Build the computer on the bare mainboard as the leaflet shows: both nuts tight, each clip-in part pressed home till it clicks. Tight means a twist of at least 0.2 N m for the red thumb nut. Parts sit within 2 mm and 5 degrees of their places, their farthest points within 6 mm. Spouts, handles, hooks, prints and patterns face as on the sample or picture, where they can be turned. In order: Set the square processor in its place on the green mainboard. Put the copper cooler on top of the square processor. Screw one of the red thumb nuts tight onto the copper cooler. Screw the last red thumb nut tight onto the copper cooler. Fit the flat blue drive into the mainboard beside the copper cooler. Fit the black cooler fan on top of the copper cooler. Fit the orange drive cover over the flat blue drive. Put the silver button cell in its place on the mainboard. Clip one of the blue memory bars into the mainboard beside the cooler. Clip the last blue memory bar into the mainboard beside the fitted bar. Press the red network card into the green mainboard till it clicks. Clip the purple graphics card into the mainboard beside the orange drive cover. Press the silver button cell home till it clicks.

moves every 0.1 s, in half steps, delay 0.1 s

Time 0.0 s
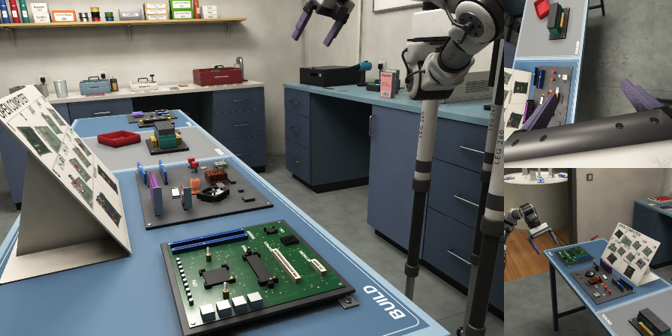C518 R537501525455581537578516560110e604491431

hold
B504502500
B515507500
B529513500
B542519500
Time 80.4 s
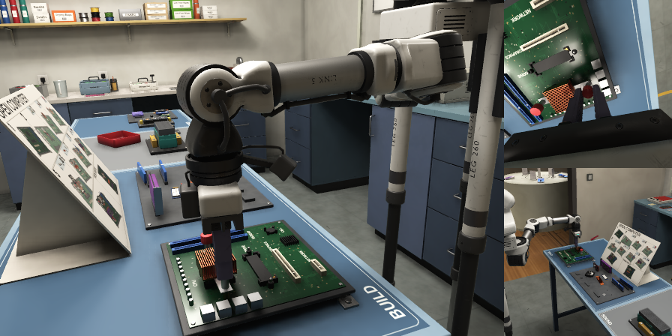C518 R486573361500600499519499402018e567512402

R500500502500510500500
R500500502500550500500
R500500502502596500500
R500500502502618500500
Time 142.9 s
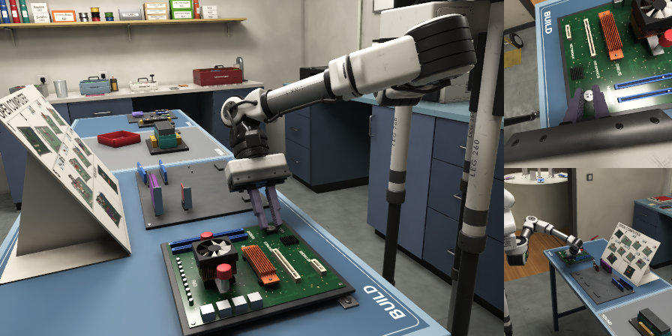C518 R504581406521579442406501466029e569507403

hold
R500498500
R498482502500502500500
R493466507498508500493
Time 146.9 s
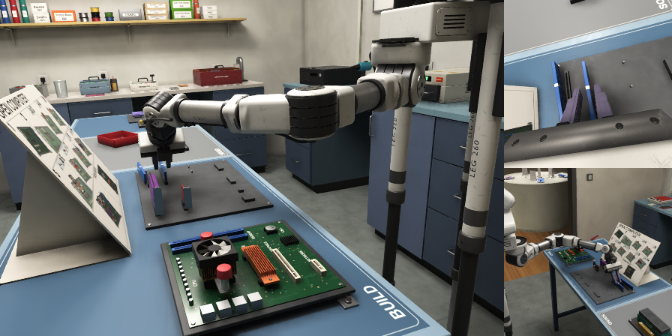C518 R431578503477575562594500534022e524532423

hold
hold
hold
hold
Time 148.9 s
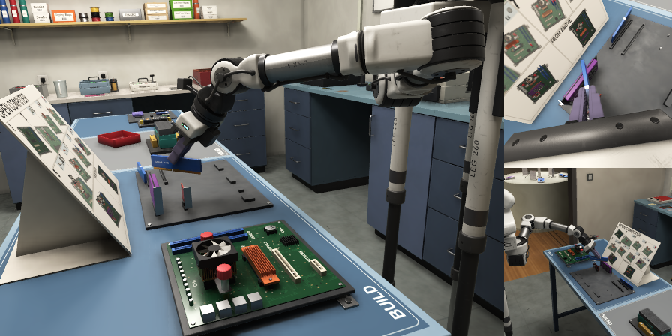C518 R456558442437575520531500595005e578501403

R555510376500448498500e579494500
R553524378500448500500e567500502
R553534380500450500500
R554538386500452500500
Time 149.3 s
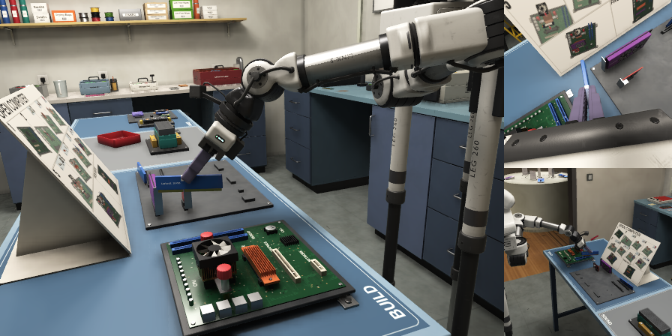C518 R466562419434575499498500600005e590501403

R548538401500458500500
R538536419500466500500
R524536449500478498500
R513532474500488498500
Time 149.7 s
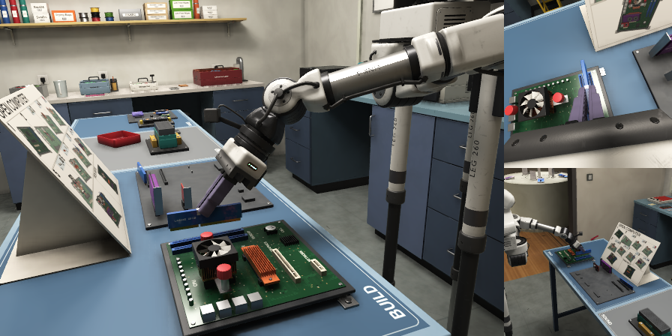C518 R475570399437575480470499595005e599502403

R503518492
R500506498498498500500
hold
hold
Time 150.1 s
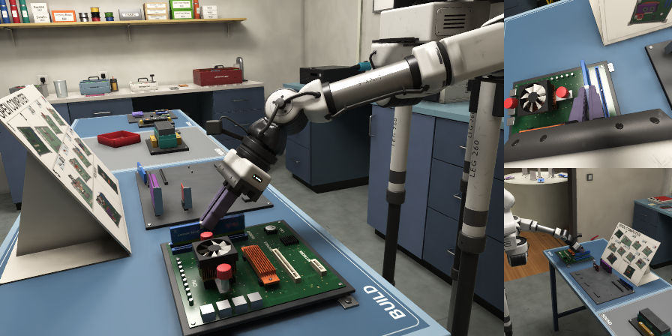C518 R476573397438575477466500594005e599505403

R502502502502500498500
R502504504503500494500
R502508502
R500508500
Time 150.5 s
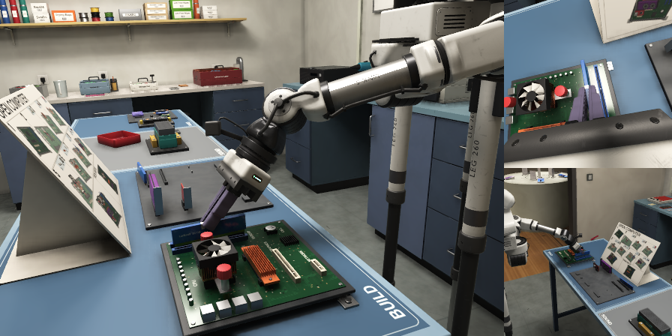C518 R476574397440577478466500594005e598504403

R498506498
R494504499
R494508499
R496512499
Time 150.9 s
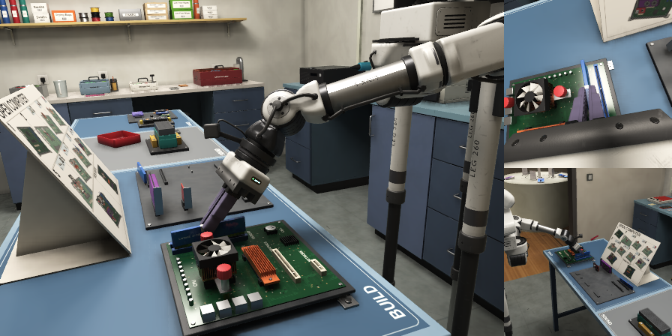C518 R476575397441577478466500594005e598505403

R498522498
R500532498e496512497
R502542498e493516495
R502550498503498494500e489520493
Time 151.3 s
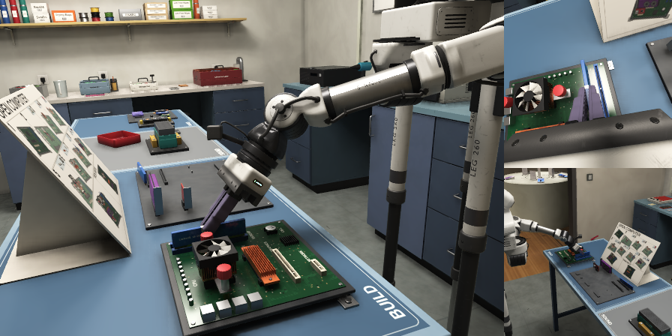C518 R476576397438575477466501594005e598506402

R502550498e487514496
hold
hold
hold
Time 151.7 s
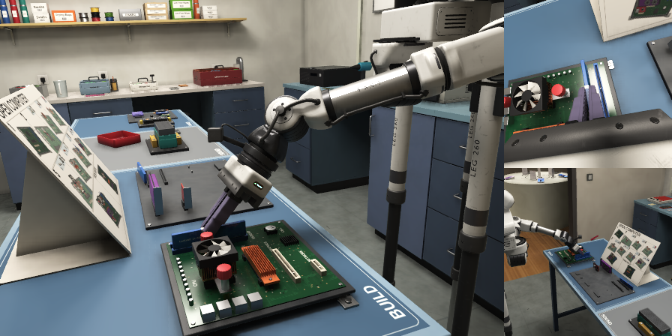C518 R476576397438575477466500594005e598506402

R502532498503498496500
R502522500502500498500
R500512500
R500506500500500498510
R500504500500500500508
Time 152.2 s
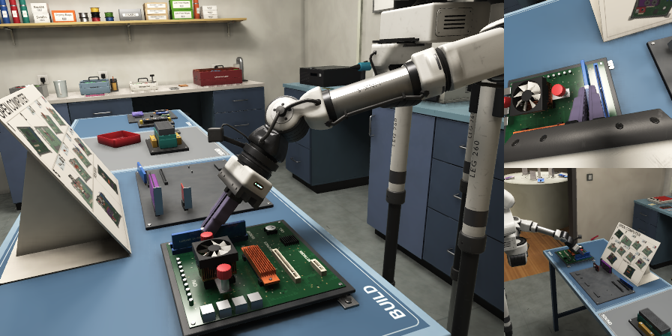C518 R476576397438575478466500594005e599506402

hold
hold
R500502500
hold
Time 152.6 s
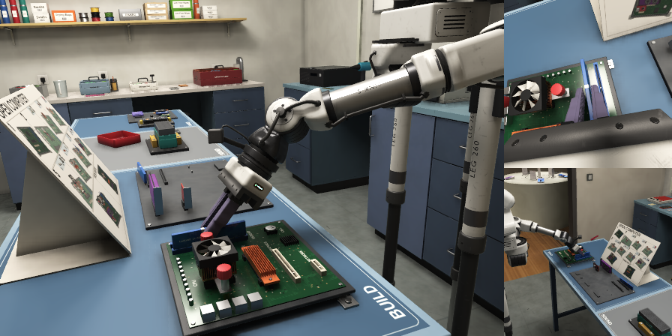C518 R476577397438575478466500594013e599507402

R500496500
R500486500
R500472502500500500509
R497460506500502500500
R488458518500508500500
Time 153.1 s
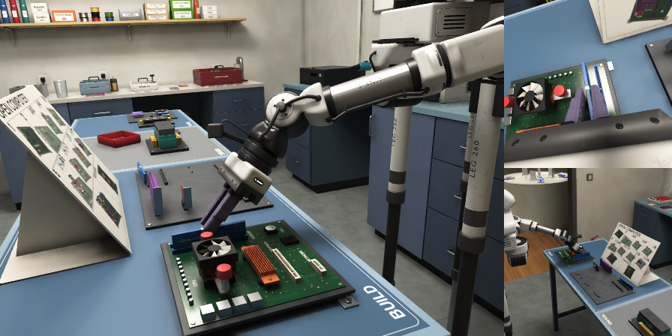C518 R476574397438575478466500594013e599505403

R470466546500520500500
R450478579500532500500e461490497
R436486601500540500500e445494495
R433488609500544502500
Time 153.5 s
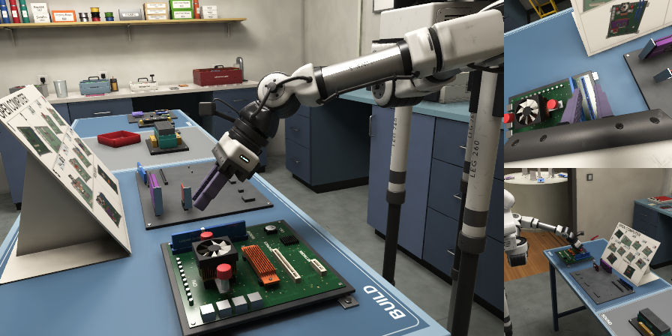C518 R470566407436575486480500598022e595501403

R432490612500546502500
R432490614500546500500
R434492613500544500500
R434496613500544500500
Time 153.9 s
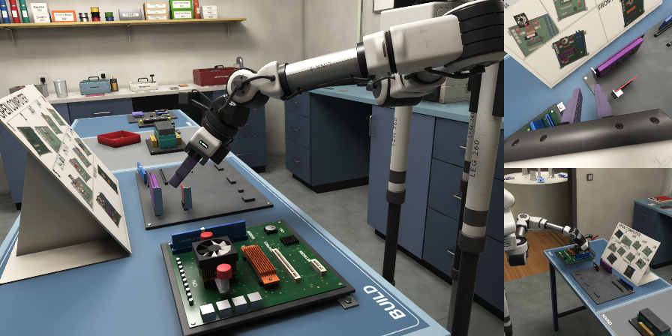C518 R456564431434575508513501599022e580503402

R436500611502546502500
R436504611502546502500
R436508611500546500500
R438508613500546500500
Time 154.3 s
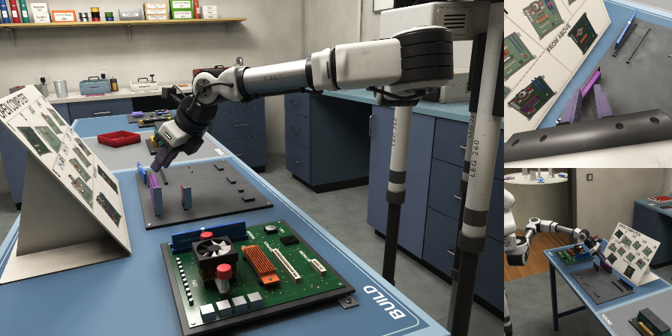C518 R442564456441574530545500589022e560511404

R439512611500546500500
R439518609500544502500
R441522606500542502500
R444522602500542500500
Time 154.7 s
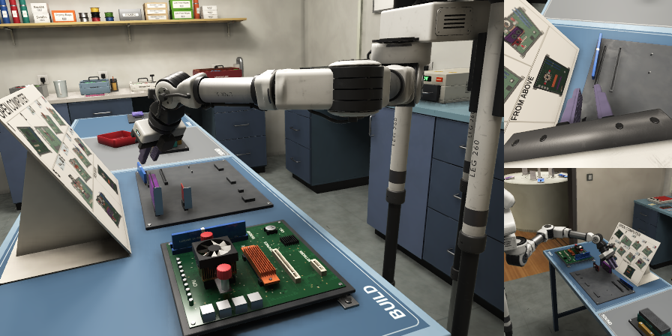C518 R429566480454574549573500568022e537522413

R451520587500536500500
R460522570500530502500
R476524545500520502500
R487522526500510500500
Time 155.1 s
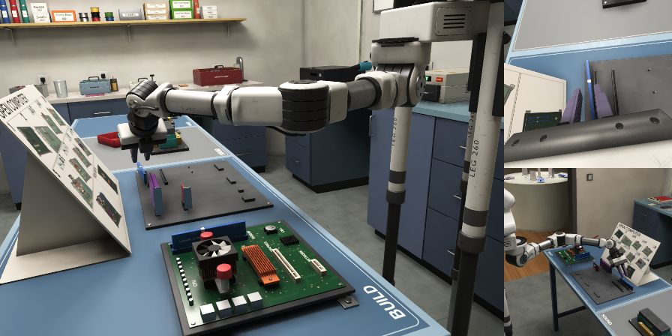C518 R418571499469574560589500546022e519530428

R493514509
R498504502
hold
hold
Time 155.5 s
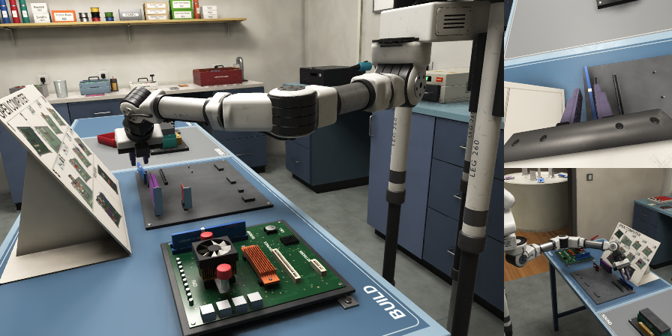C518 R416574503472574561591500542022e516532432

hold
hold
R500510500
R502520502498502502500
R502524502
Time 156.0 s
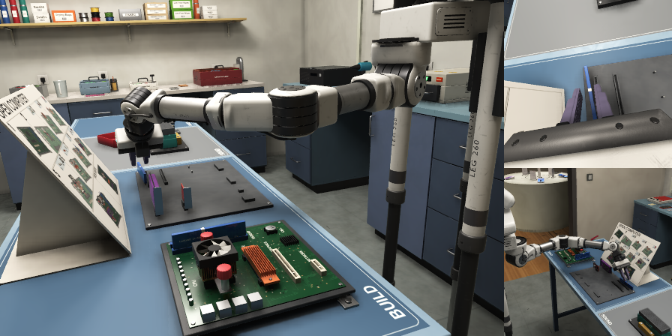C518 R416574503472574561591500542022e516532431

R500522500
R500516500
R500510500500500500478
hold
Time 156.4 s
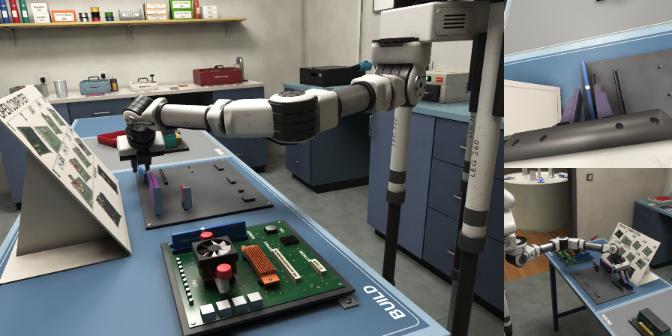C518 R417579503472574561591501541022e516535431

hold
hold
hold
hold
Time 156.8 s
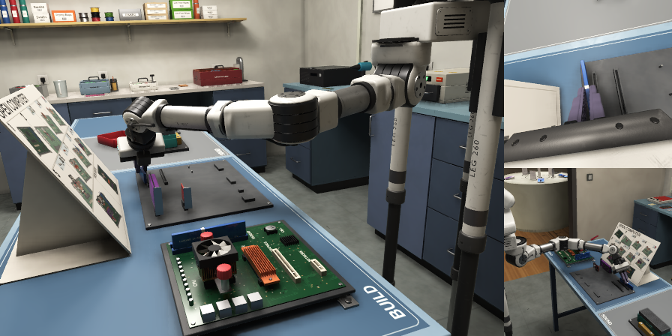C518 R417579503472574561591501541006e516535431

R500496500
R500486500
R502472498500498500500
R510458483500492500500
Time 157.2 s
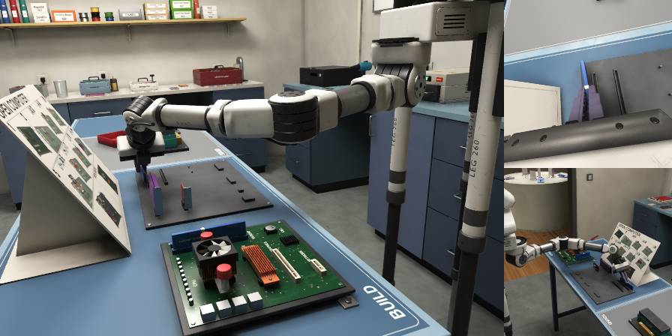C518 R416578503472574561591501541005e516534431

R520448463500484500500
R536450433500472500500
R553458407502460500500
R561462391502454500500
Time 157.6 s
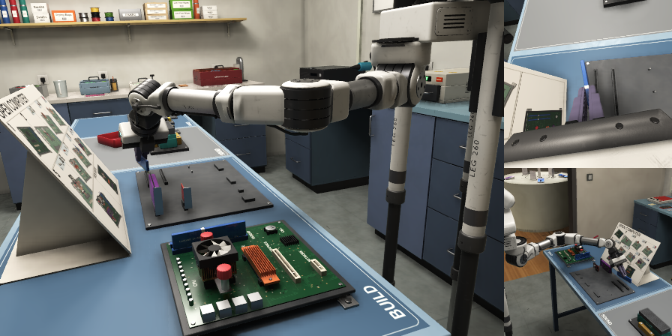C518 R421569495465575556585501552005e524527423

R563462389502452500500
R564466387500452500500
R566474385500452498500
R566484383500450498500
